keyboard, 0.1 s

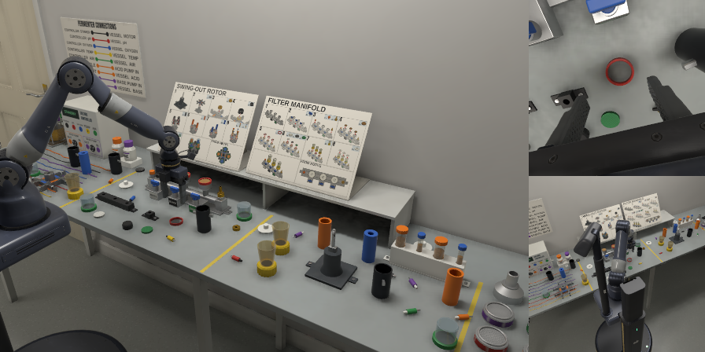R -328 751 1415, -1 100 0, 85 1 -53, 73. Base. Camera 853, 0 43 90, 100 1 0

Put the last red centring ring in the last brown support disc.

> f16 s2
